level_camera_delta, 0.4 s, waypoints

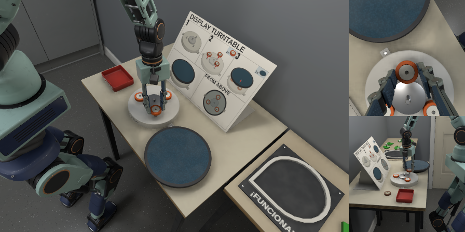R -21 613 519, 7 98 -17, -93 0 -38, 42. Base. Camera 696, 6 79 61, 100 -8 0

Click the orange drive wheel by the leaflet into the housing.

R500510500500500500491 B500500500
